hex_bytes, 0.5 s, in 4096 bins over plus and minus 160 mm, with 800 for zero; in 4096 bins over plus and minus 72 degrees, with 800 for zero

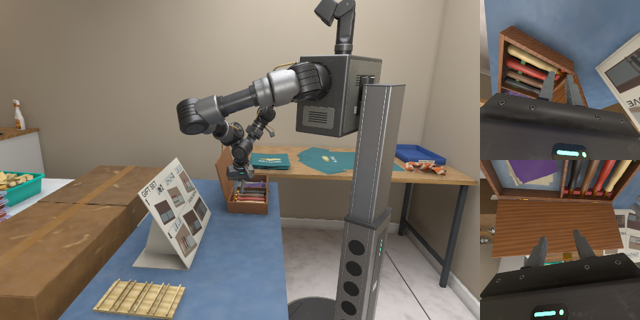R 30 372 1547, -51 85 -12, 23 0 -97, 50. L -1 498 1281, -7 96 29, -97 0 -23, 21. Base. Camera 622, 0 27 96, 100 -1 0

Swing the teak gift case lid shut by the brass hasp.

39489D7C98F87359608B29BCC217E47E18617B4CE7800800800
